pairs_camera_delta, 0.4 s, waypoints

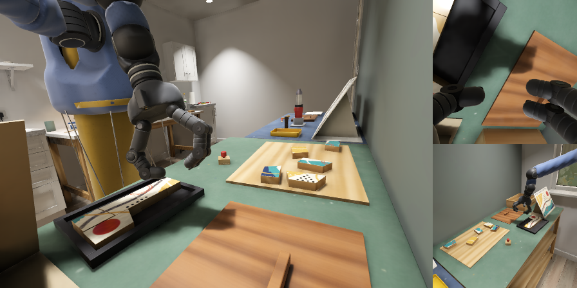R -73 52 373, 34 94 -6, 92 -34 -21, 49, tips 0 -36 159, 15 35 160, -15 34 161. Camera 242, -7 -97 -25

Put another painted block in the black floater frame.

position x=+107 y=-24 z=+34 rotation rx=-9.2 ry=-26.2 rz=-2.3 grip=+1 thumb thumb_x=+0 thumb_y=+0 thumb_z=+0 index index_x=+0 index_y=+0 index_z=+0 middle middle_x=+0 middle_y=+0 middle_z=+0
